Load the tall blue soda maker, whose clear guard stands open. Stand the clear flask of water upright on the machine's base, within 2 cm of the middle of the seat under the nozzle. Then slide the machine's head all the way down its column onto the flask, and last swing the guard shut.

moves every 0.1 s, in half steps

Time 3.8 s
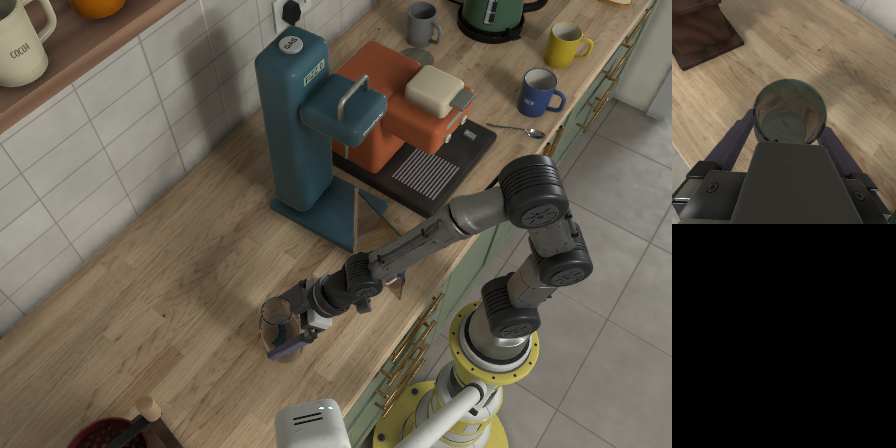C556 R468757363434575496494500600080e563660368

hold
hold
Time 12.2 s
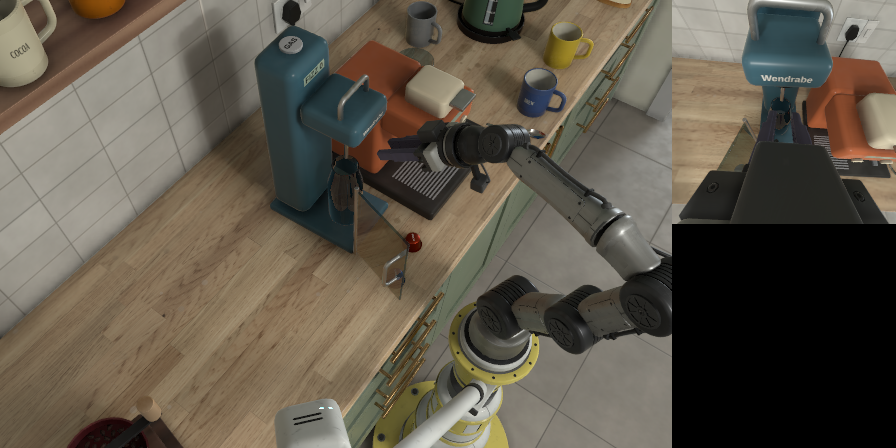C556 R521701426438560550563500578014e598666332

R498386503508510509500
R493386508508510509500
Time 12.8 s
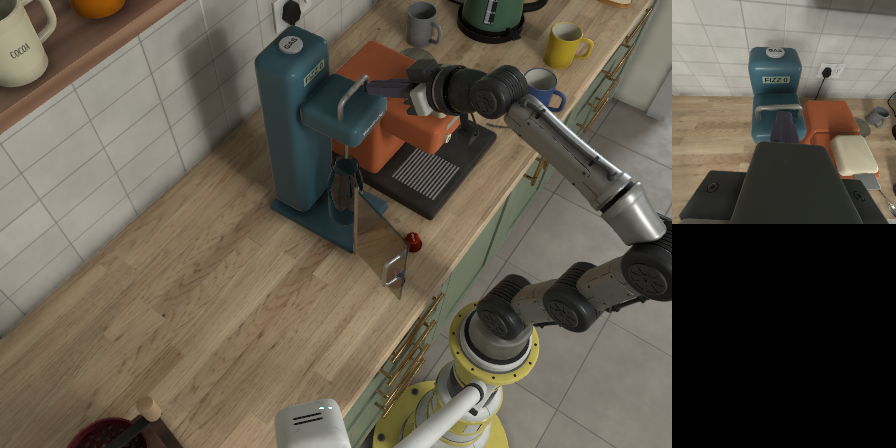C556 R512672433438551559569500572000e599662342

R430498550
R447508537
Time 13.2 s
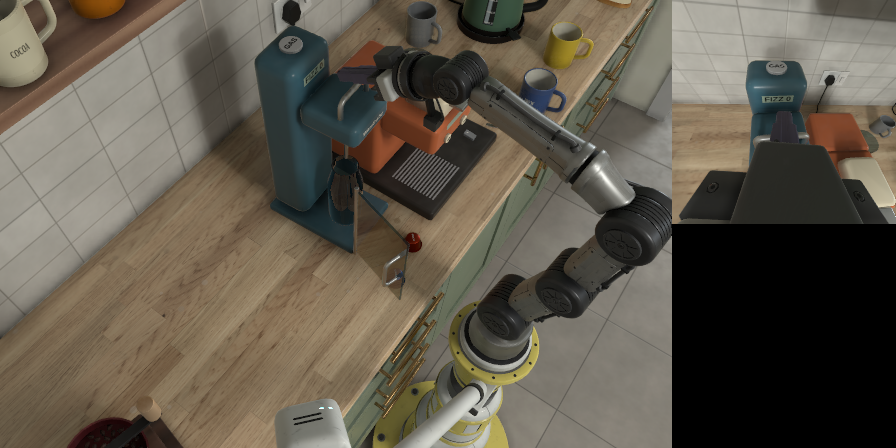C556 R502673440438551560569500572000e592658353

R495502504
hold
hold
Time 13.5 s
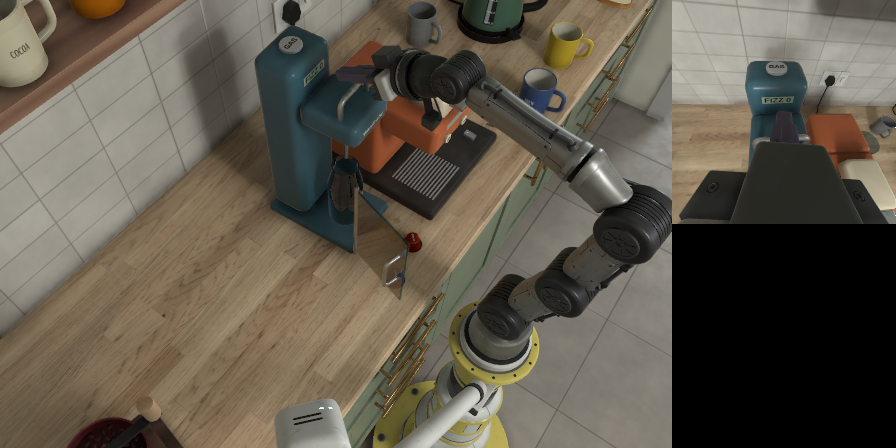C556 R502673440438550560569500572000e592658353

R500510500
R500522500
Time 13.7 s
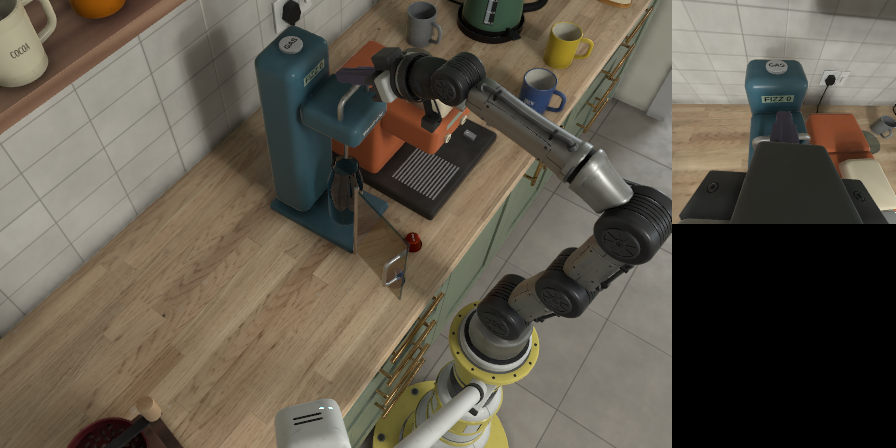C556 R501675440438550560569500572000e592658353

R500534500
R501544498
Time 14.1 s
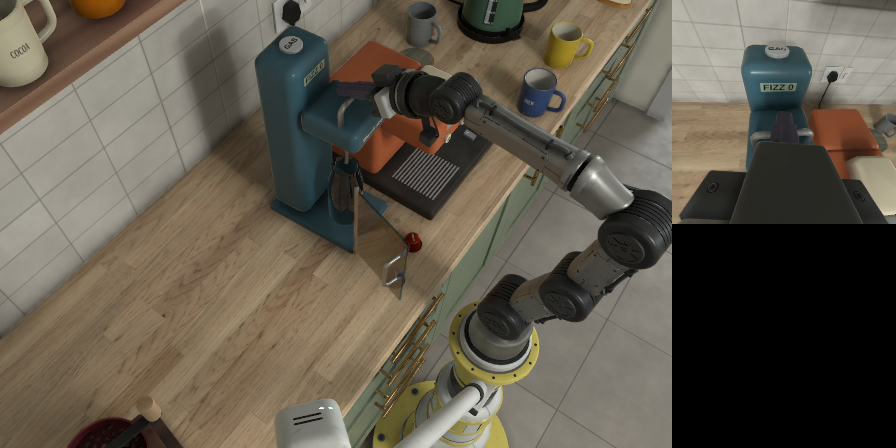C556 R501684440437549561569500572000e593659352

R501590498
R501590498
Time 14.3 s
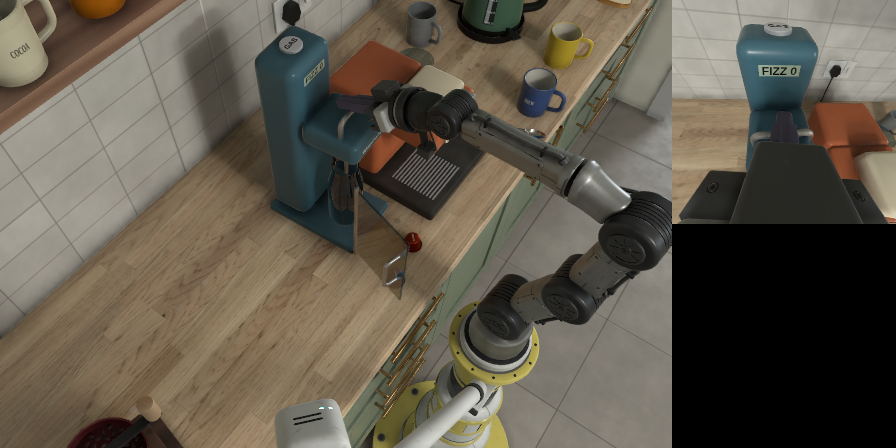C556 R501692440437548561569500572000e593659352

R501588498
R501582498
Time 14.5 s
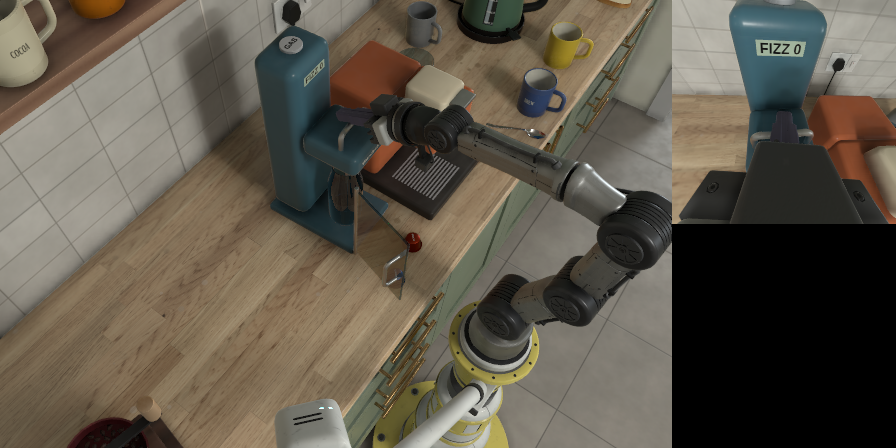C556 R501699440437548561569500572000e593659352

R501572498
R502562497
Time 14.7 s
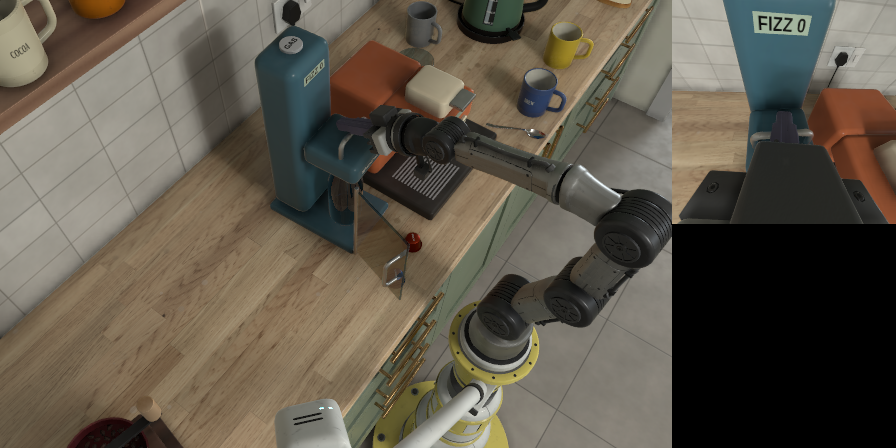C556 R501704440437548561569500572000e592659353

R502552497
R502542497
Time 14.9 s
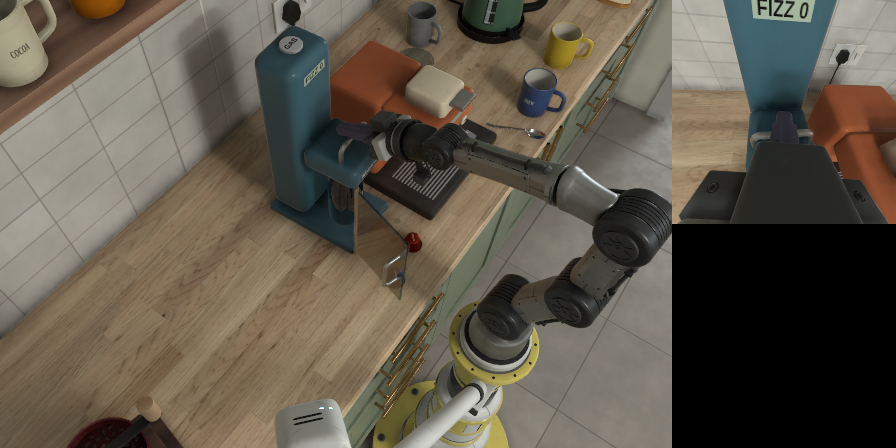C556 R501707440437547561569500572000e592659353

R502538497
hold
hold
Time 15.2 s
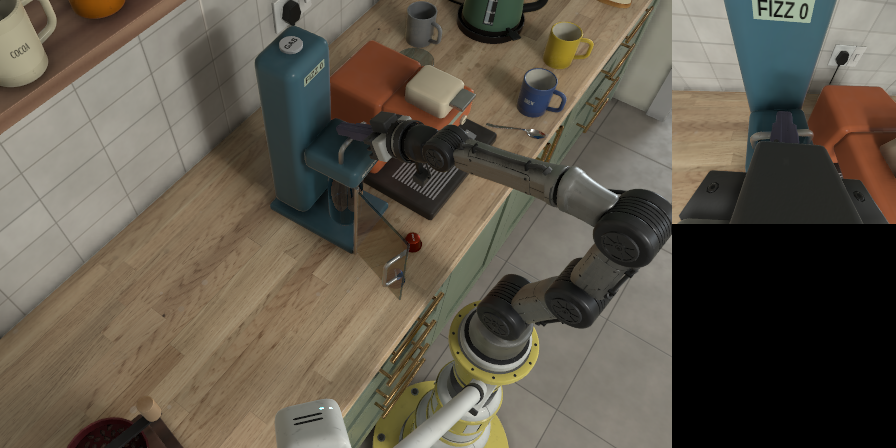C556 R501706440436547561569500572000e592659353

R502528497
R502514497
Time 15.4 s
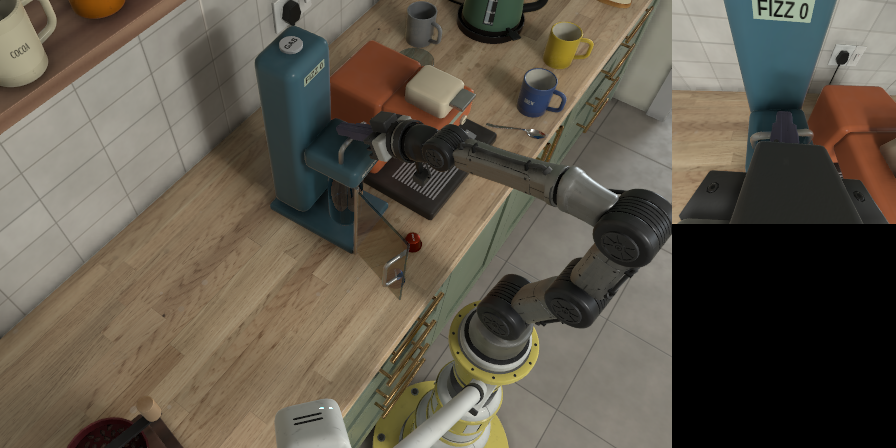C556 R501707440437548561569500572000e592659353

R502488497
R505462496
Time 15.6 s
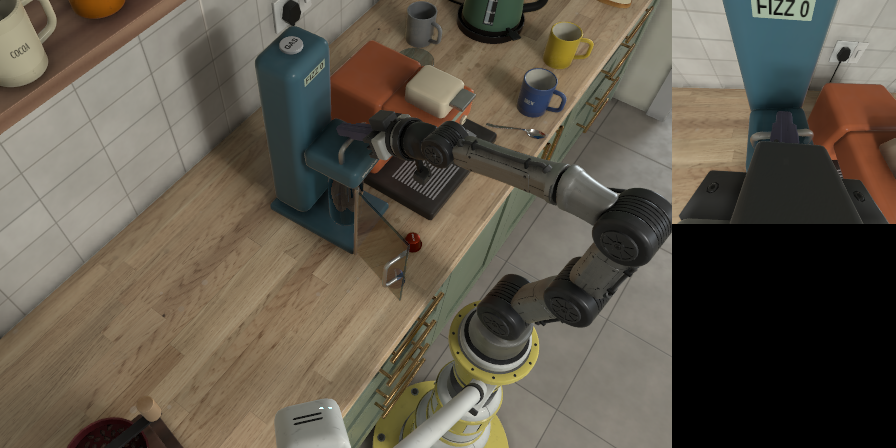C556 R502706440438550560569500572000e592659353

R514454487497500498500
R529476473494500494540
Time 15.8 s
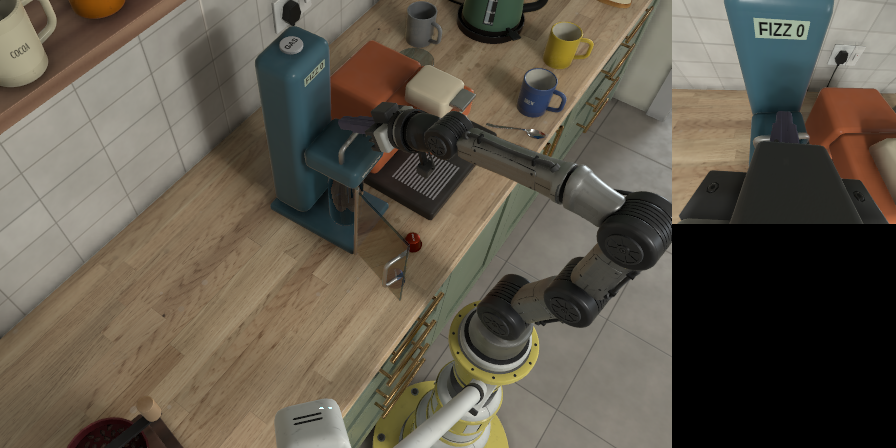C556 R503701439438551559569500572000e594660351

R548498456492498491540
R563518446487496486540
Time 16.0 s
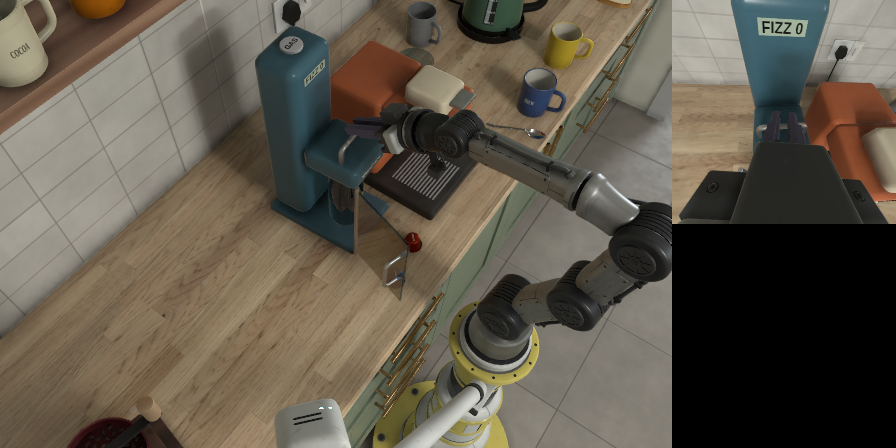C556 R508701434440555557569500573018e597661347

R566538452483490481530
R560556463482482479500
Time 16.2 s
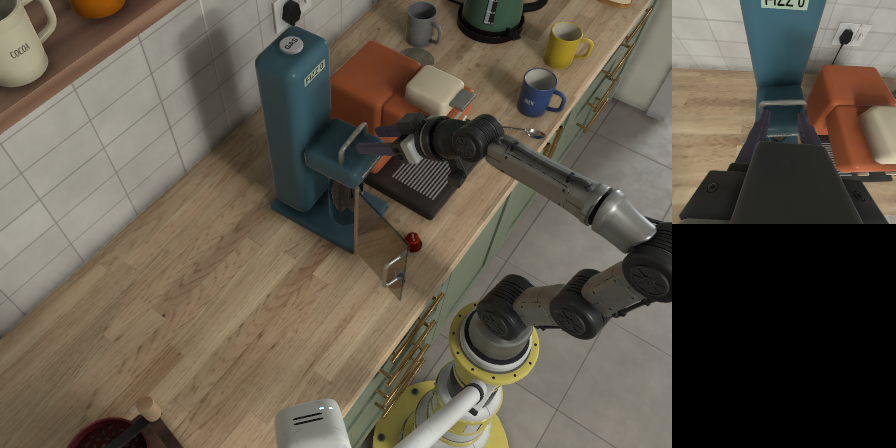C556 R515704429442563552566500575046e599663341

R550562476484476479500
R542566487485472478500
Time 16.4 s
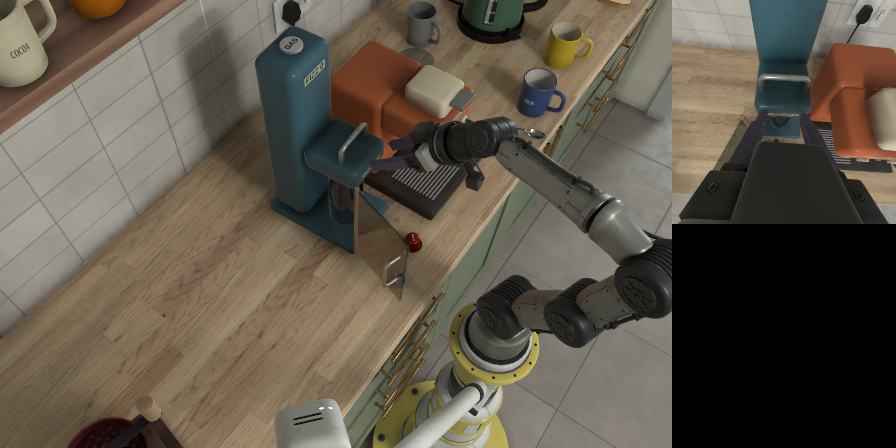C556 R521711426442570543560500580048e595664337

R539566492487470479500
R541568493488472480500
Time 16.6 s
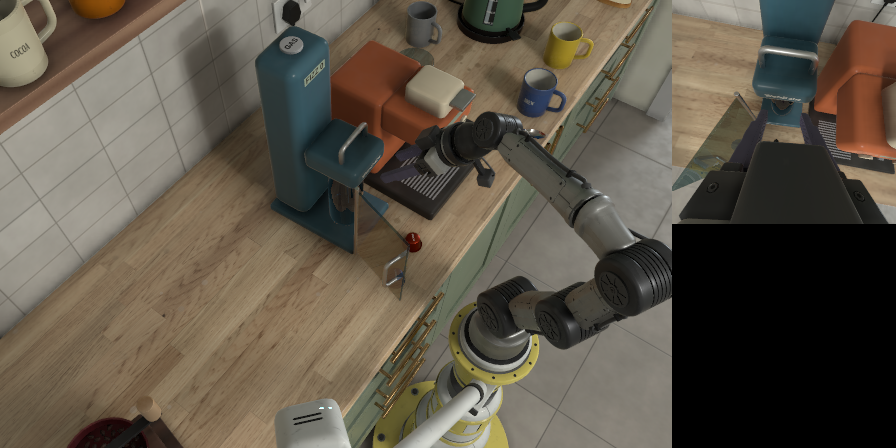C556 R525718425444576532550500586048e589663338

R541570493489472478500
R539574492490472476500
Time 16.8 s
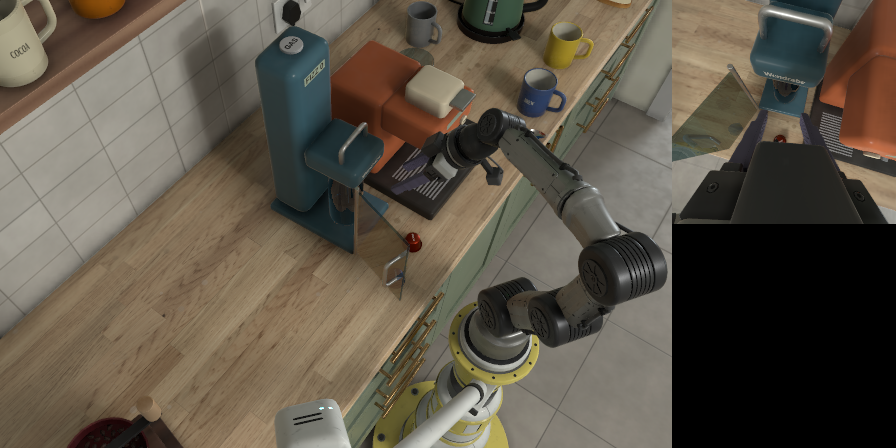C556 R529726424447582524541500591048e584661341

R539578492494472478500
R537582491494470478500
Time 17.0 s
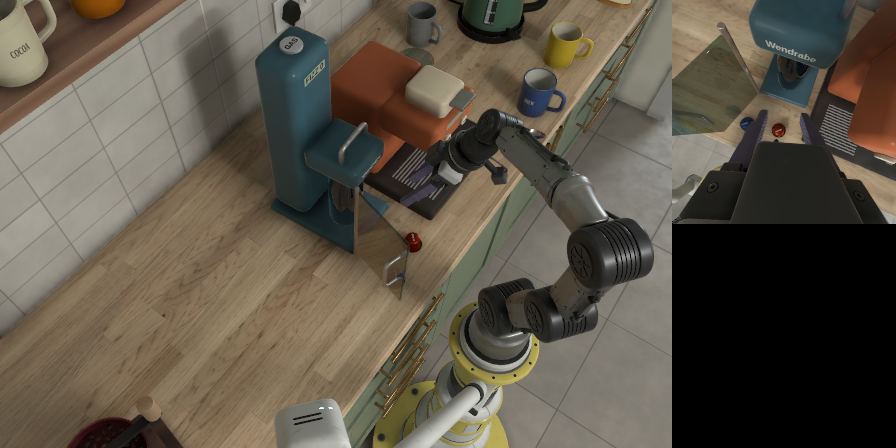C556 R534734423452586516531500595048e581660345

R533586491496470479500
R529588489496470482500
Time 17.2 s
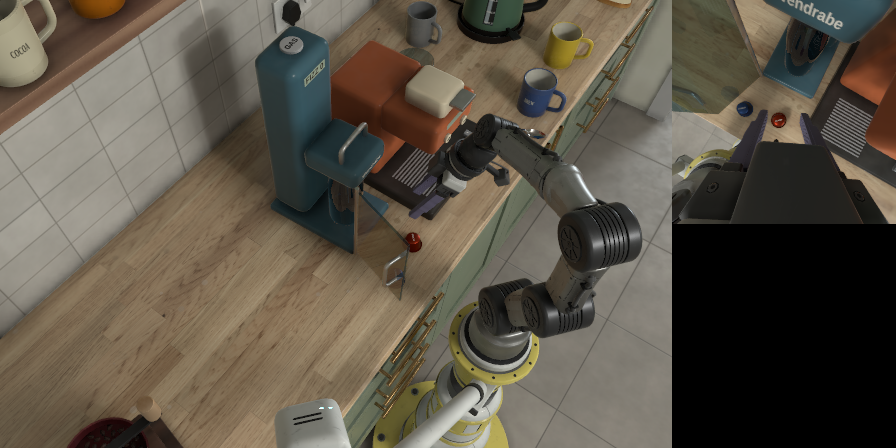C556 R537744422457590509520500598048e580659351

R523584488497472485500e486490557
R517574491500476488500
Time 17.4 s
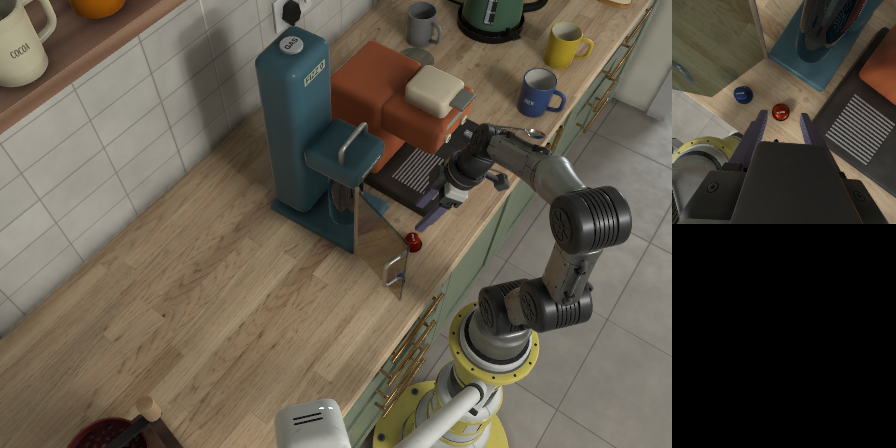C556 R540753421462592503509501600048e578658357

R510552494500482491500
R507532495501488494500
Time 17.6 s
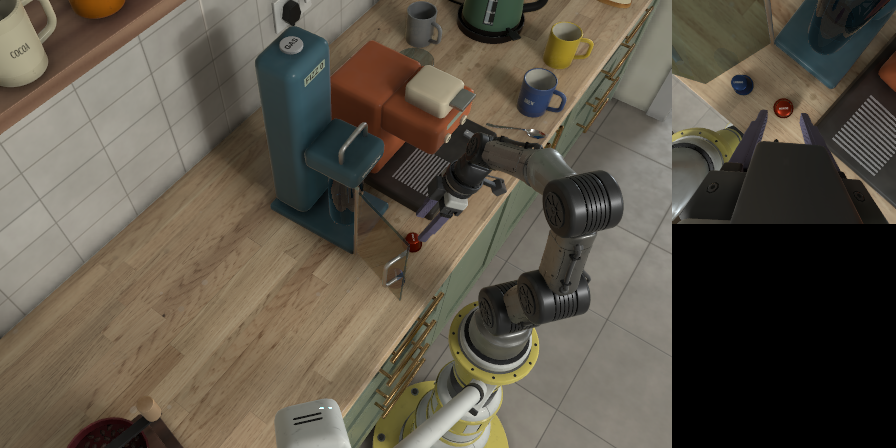C556 R541759420465594500502500600048e577658362

R504514498
hold
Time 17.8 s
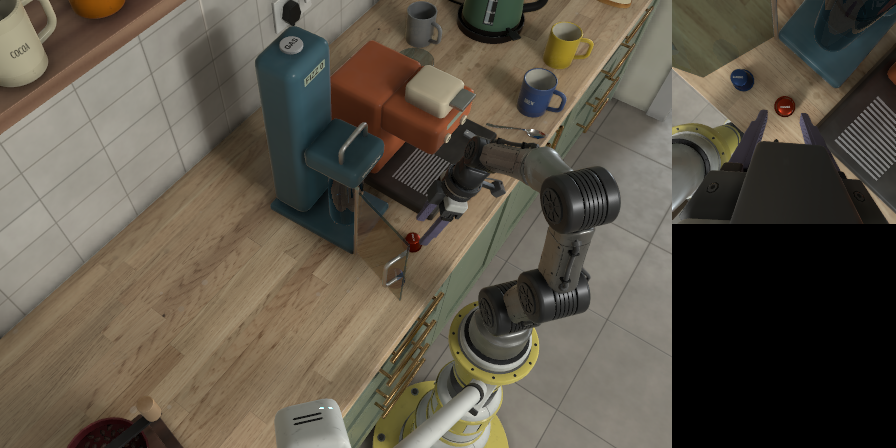C556 R542761419466594500499500600048e577658363

hold
hold
R497512501
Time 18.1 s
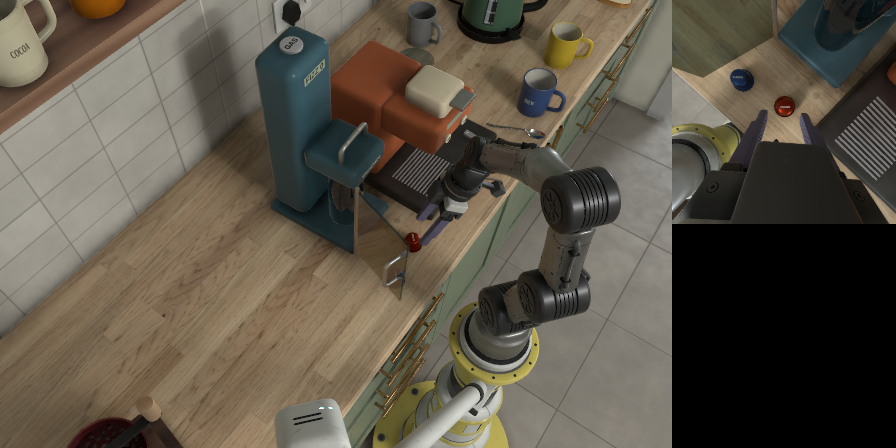C556 R541761420466594500499500600048e577658363

R492524502
R487536499
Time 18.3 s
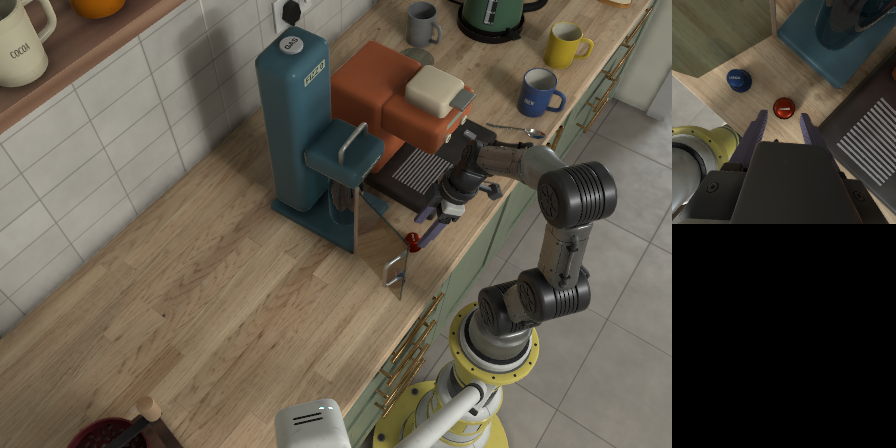C556 R540765420466594500499500600048e576658365

R484544500
R486540501
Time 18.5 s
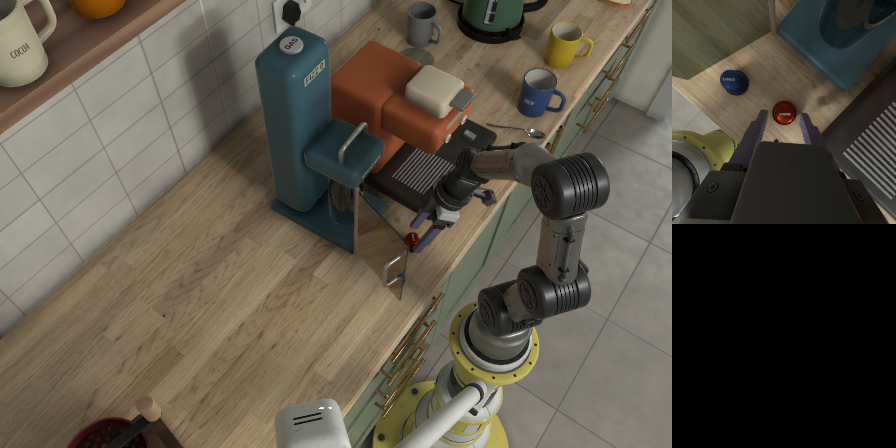C556 R539770420466594500499500600048e575659369

R490528501
R495514502
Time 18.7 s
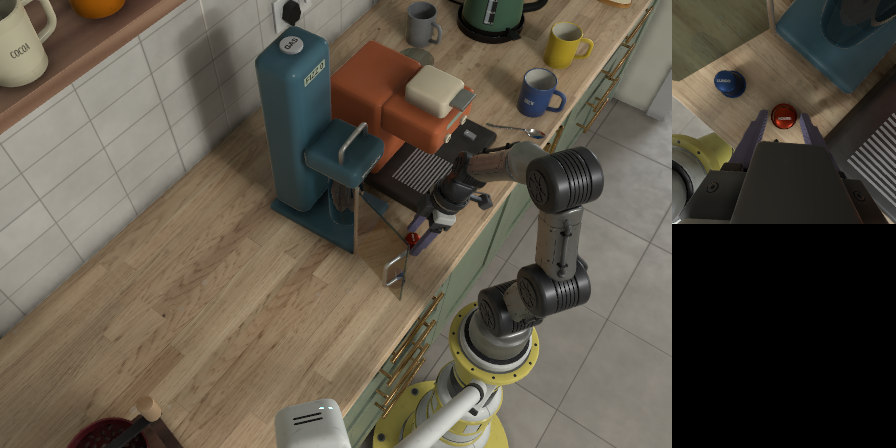C556 R538772420466594500499500600048e574660372

hold
R500500500
R500500500500500500497
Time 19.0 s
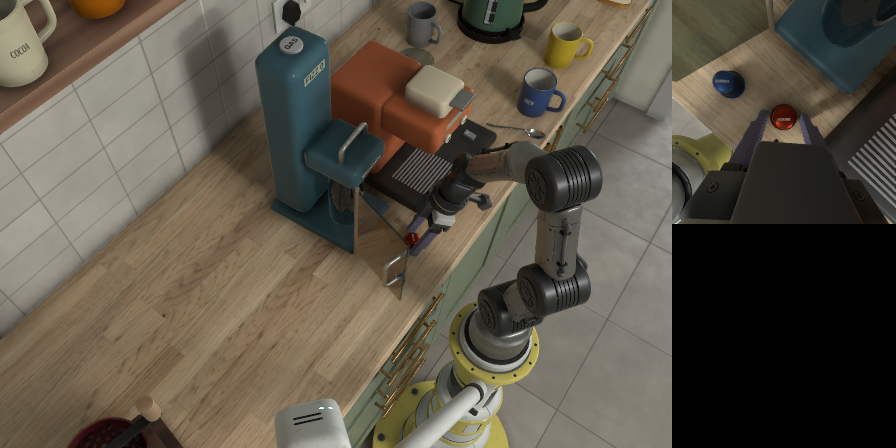C556 R538773420466594500499500600048e574660373

hold
hold
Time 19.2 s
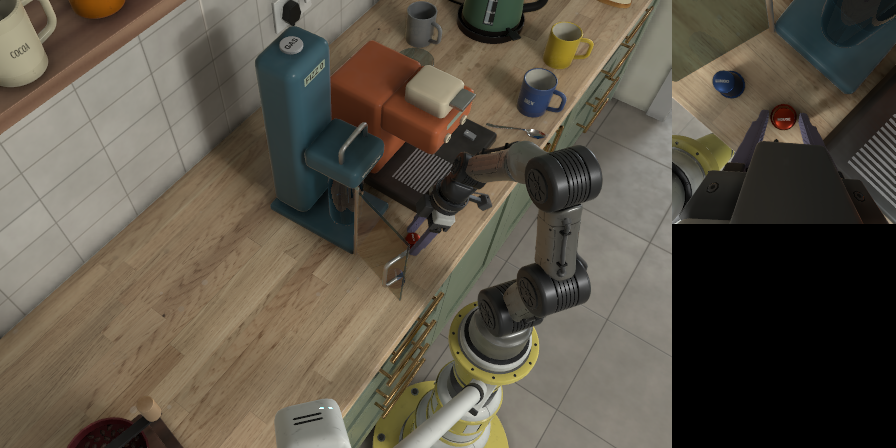C556 R538773420466594500499500600045e574660373

R500500500500500500497
hold
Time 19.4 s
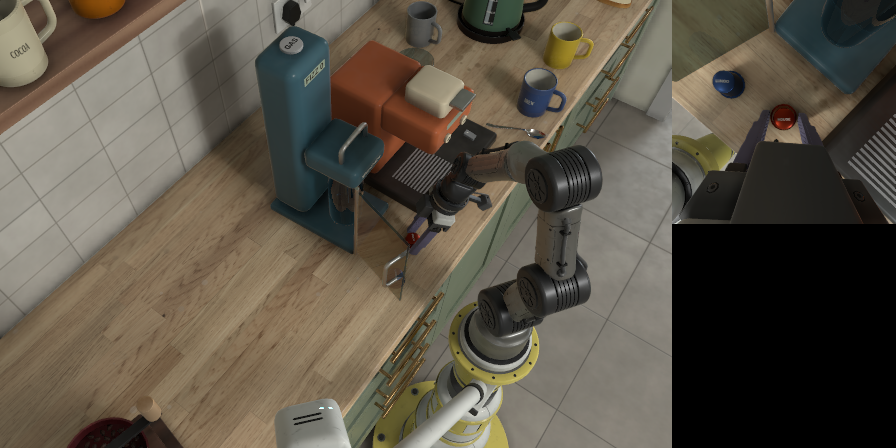C556 R538773420466594500499500600042e574660373

R500500500500500500497
hold
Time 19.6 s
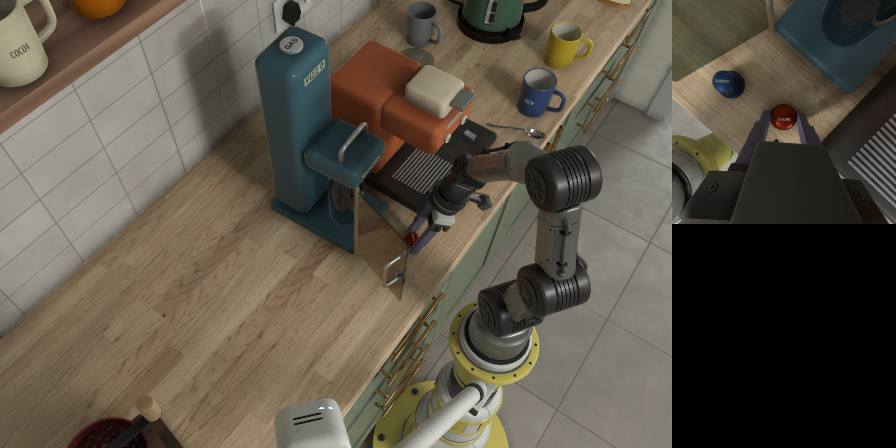C556 R538773420466594500499500600039e574660373

R500500500500500500497
hold
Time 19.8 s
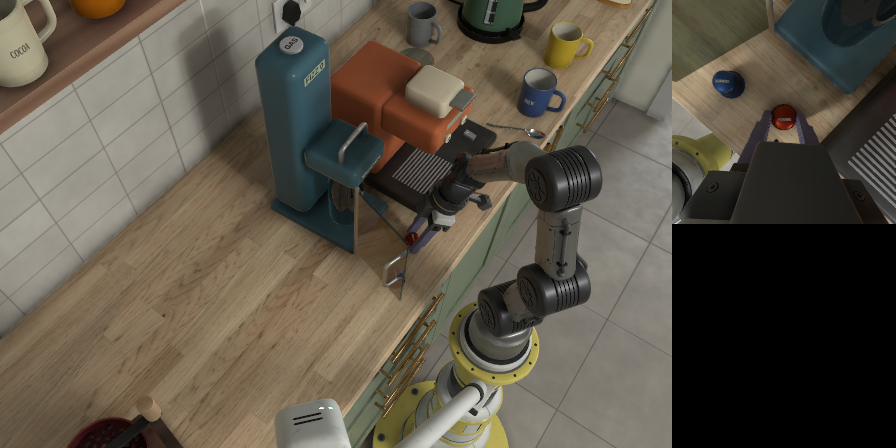C556 R538773420466594500499500600036e574660373

R500500500500500500497
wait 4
R503492499
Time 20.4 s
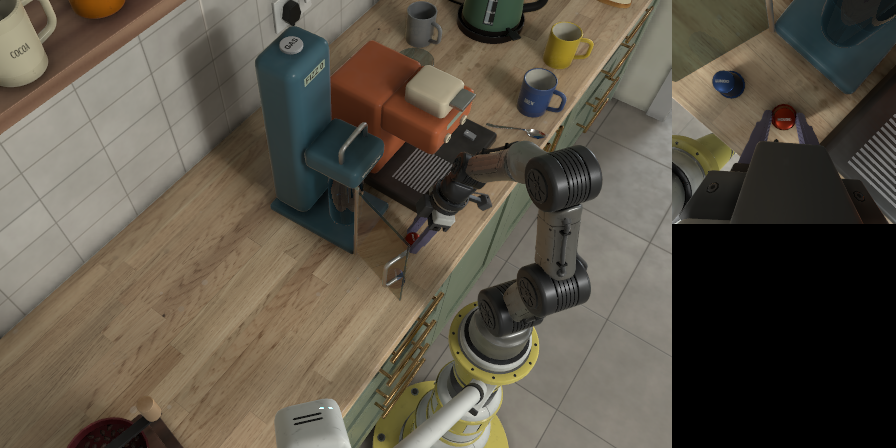C556 R538773420466594500499500600035e574660373

R510486499
R526488499
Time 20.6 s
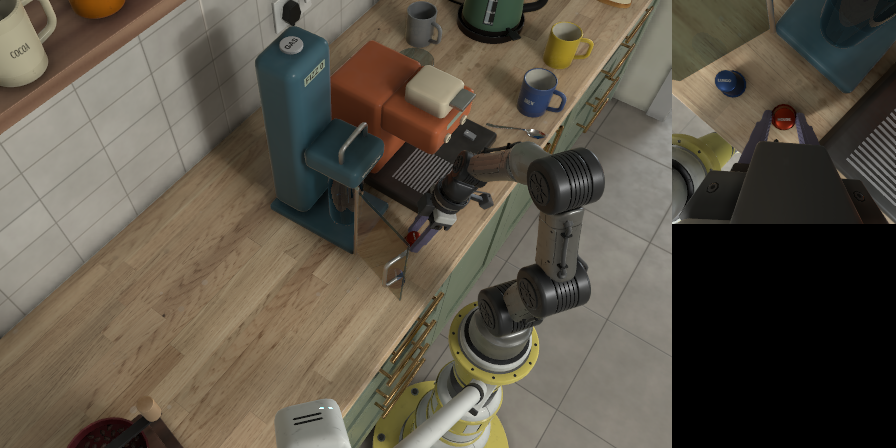C556 R538771420466594500499500600035e575660371

R538496501
R540500502
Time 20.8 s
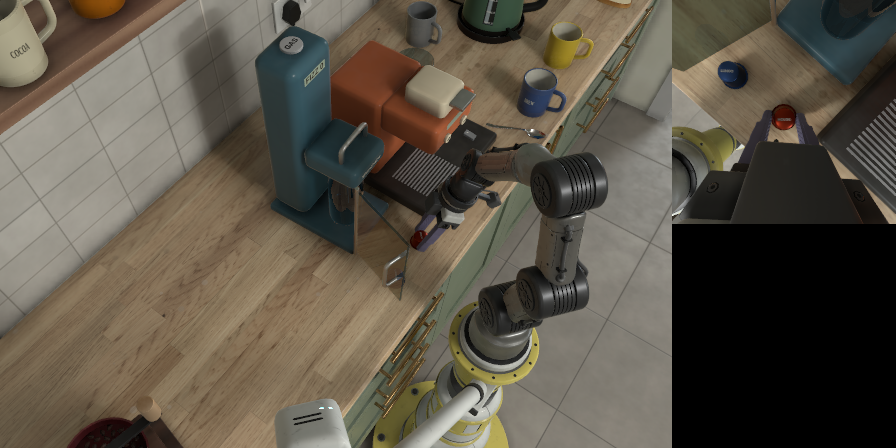C556 R543770420466594500499500600035e575659370

R534504501
R519510499
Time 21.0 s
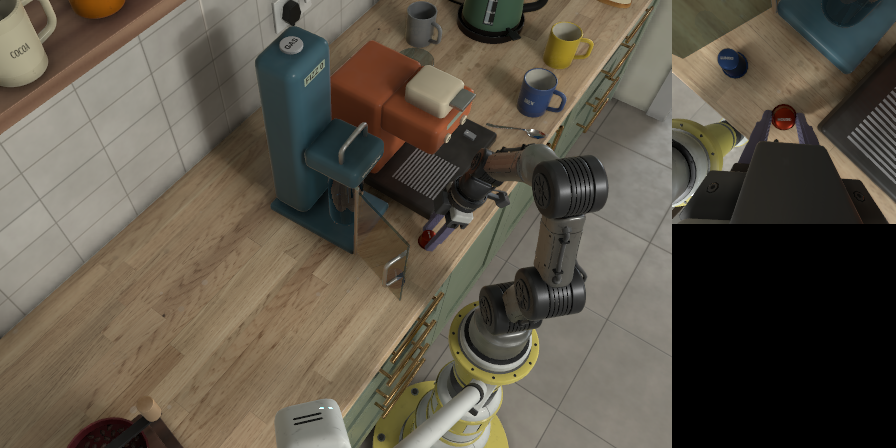C556 R546771420466594500499500600035e575660370

R507514499
hold
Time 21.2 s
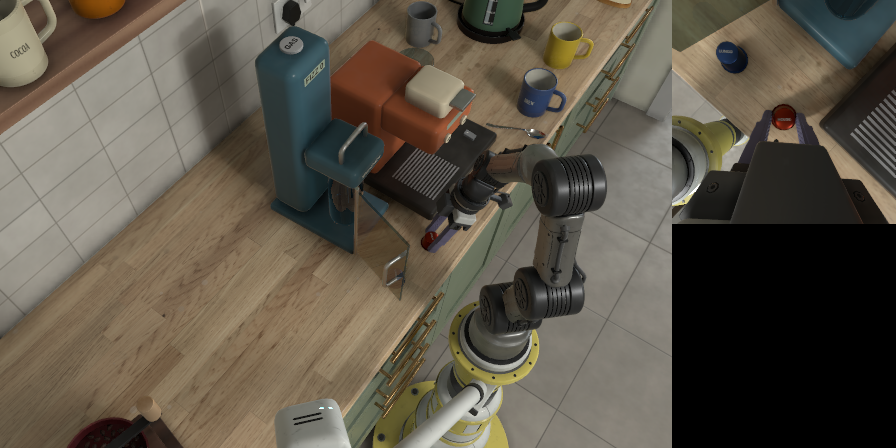C556 R547772420466594500499500600035e575660371

R502502501
hold
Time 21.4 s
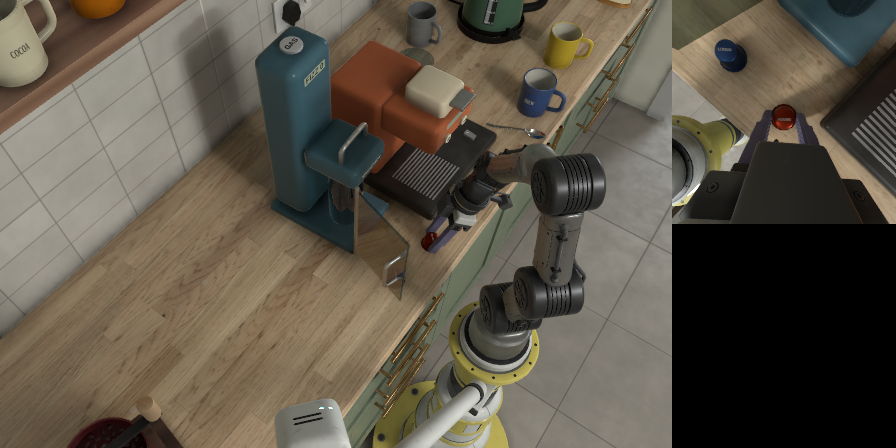C556 R548773420466594500499500600035e575660371

R500500500
R498500499500500500512
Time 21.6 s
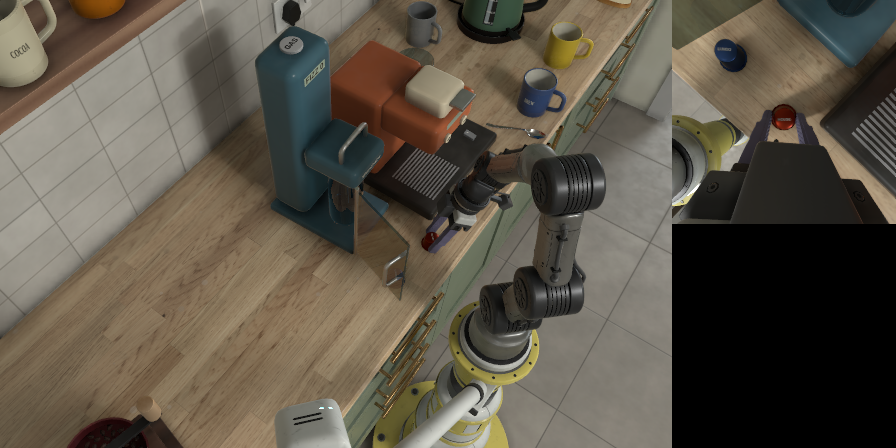C556 R548773420466594500499500600035e575660371

hold
R500500500
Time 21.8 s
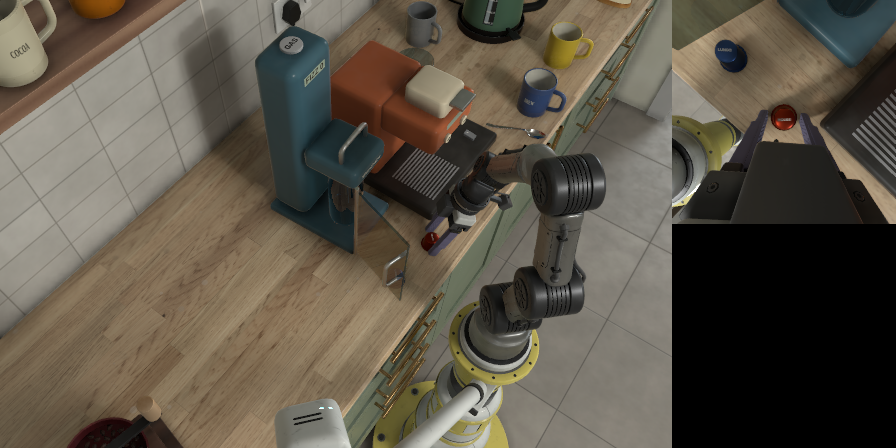C556 R547773420466594500499500600047e575660371

hold
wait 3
R504490500
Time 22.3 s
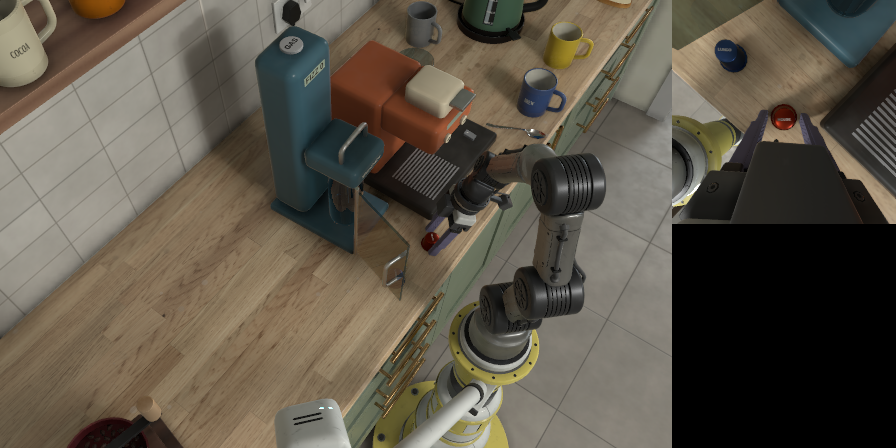C556 R547773420466594500499500600047e575660371

R509478500
R513460501
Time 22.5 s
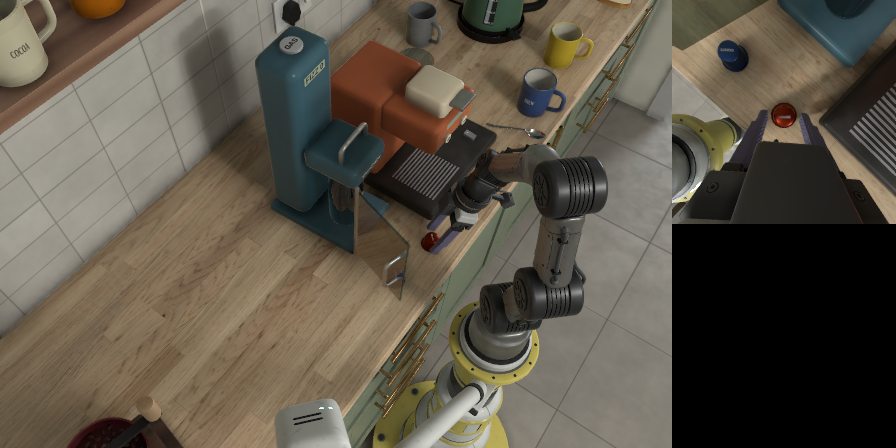C556 R548770420466594500499500600047e575660369

R515448497500498500500
R507448488500494500500
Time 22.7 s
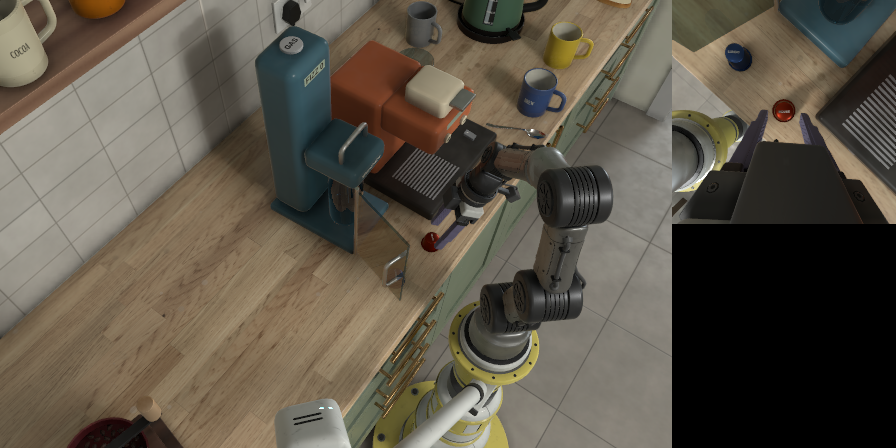C556 R550765420466594500499500600047e576659364

R490458476498488499500
R468474463498478499500
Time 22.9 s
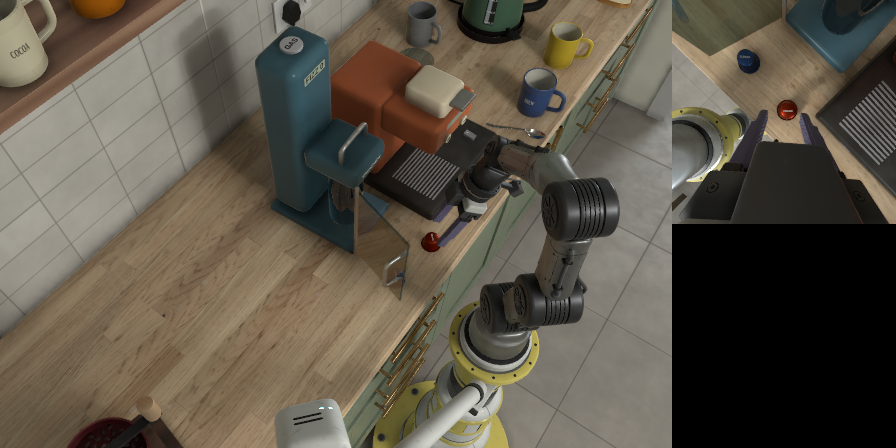C556 R549760417466594498495500600047e576659359

R451488452500472500500
R445494443499468502500
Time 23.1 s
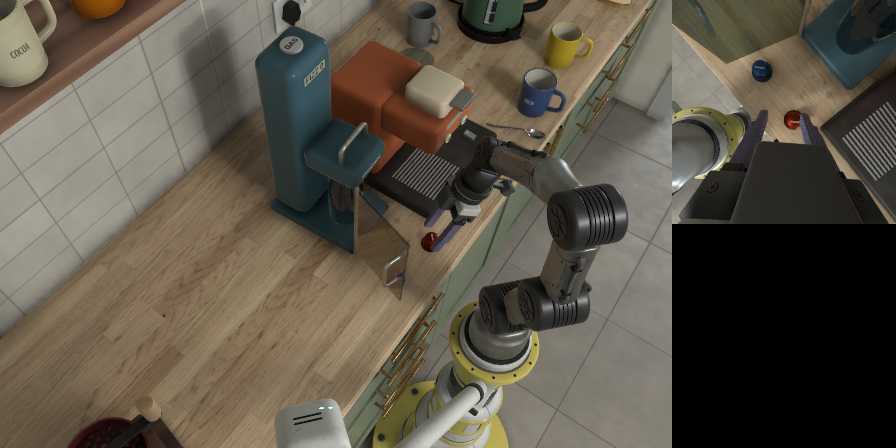C556 R544758412467594495484500599047e578659356

R442498444499468502500
R445508451499472502500
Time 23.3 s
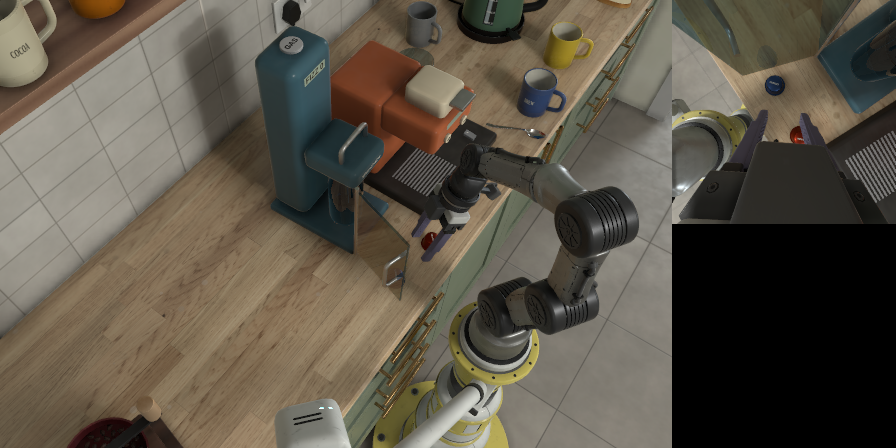C556 R538758406468594491472500596047e581659355

R454520460499478502500
R469524473499488502500
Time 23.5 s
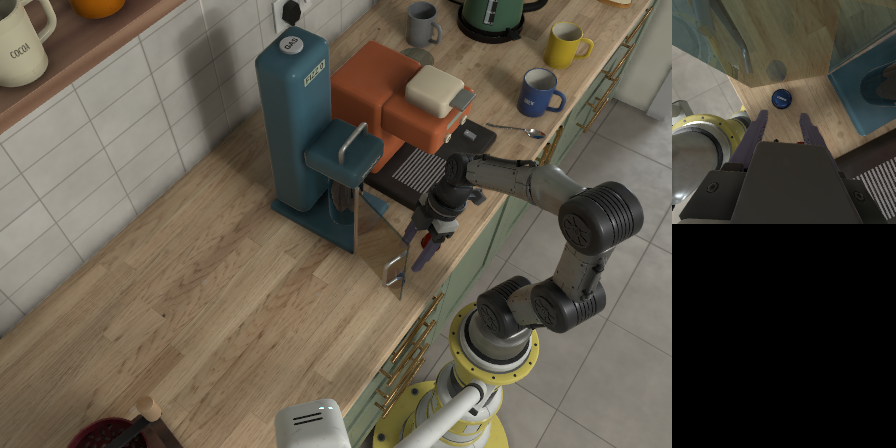C556 R533760402468594488464500593047e582659357

R485522487
R493512496500498500500
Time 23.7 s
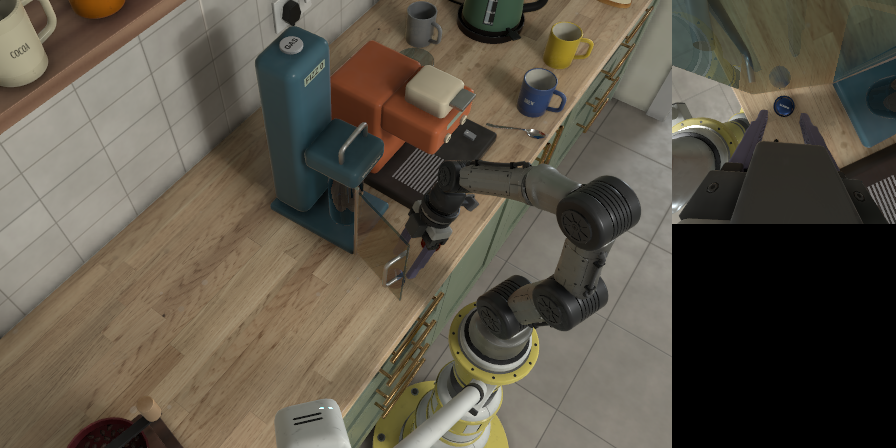C556 R531762400468594487462500593047e582659359

hold
hold
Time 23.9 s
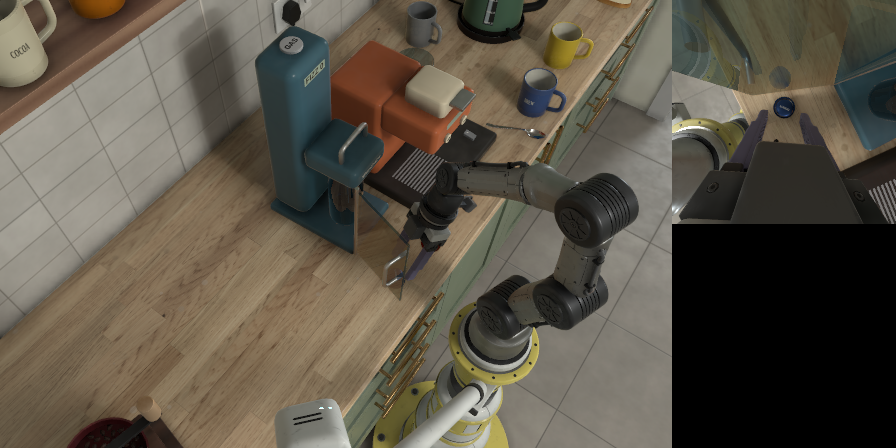C556 R530763400469594487462500592047e581659360

hold
R498510499
R495520497
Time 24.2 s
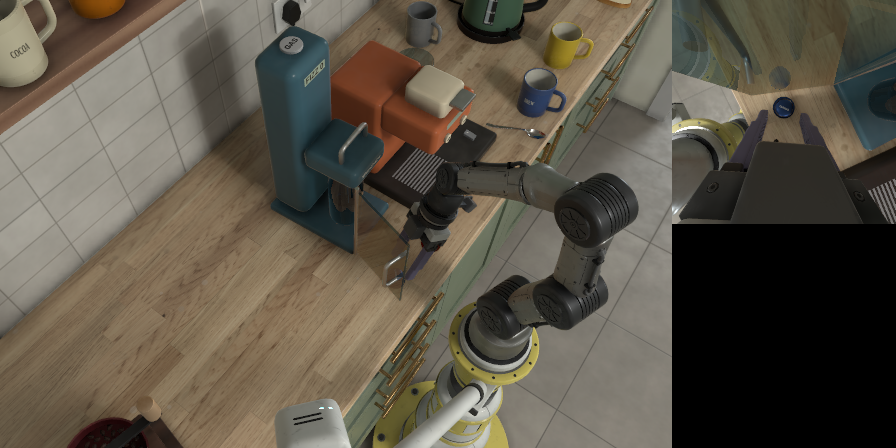C556 R530763400469594487462500592047e581659360

R489532496
R485540494
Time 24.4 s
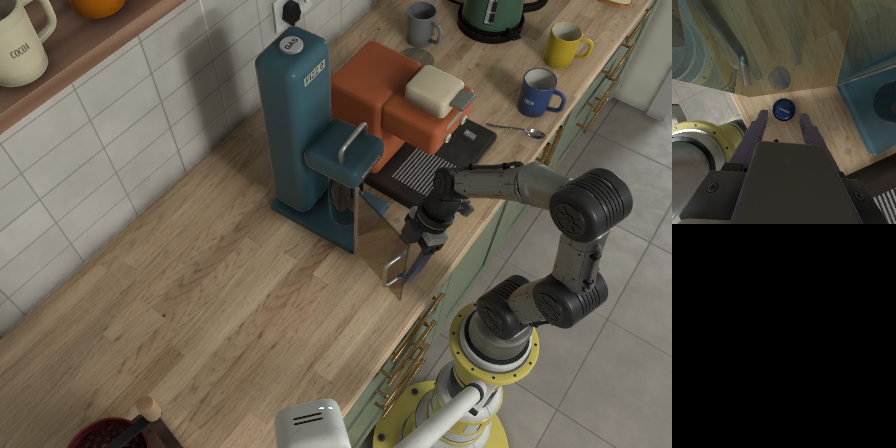C556 R529767399469594487462500592047e580659363

R490536494
R493526496
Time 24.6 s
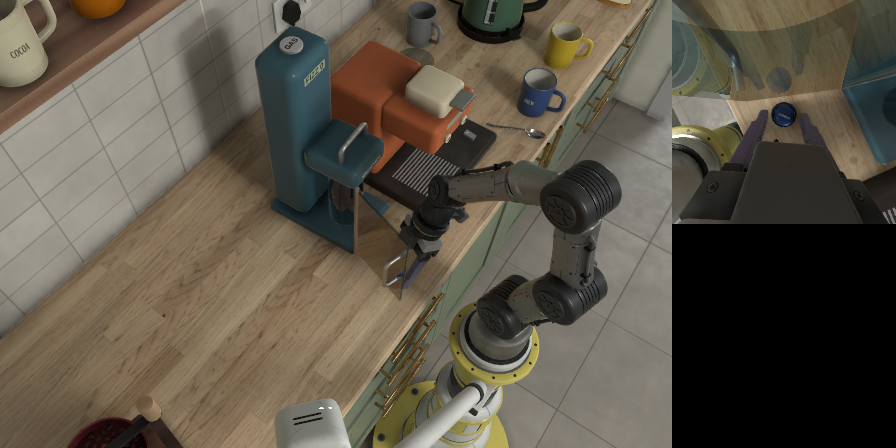C556 R528771399469594487462500592047e578660366

hold
R498504499
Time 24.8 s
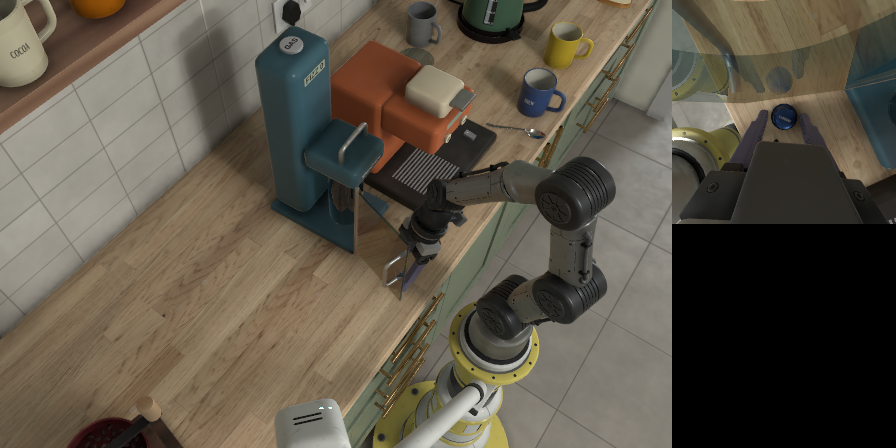C556 R527773398469594487462500592047e577660367

R500500500
R500500500500500500497
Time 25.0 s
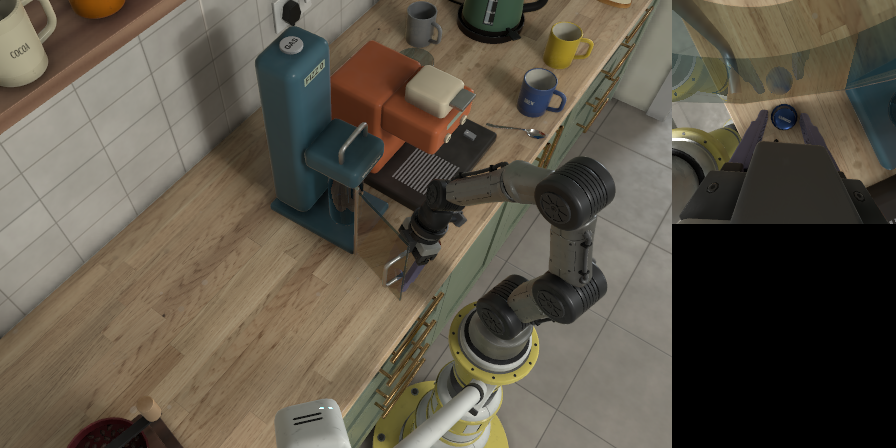C556 R527773398469594487462500592047e577660367

hold
hold
hold
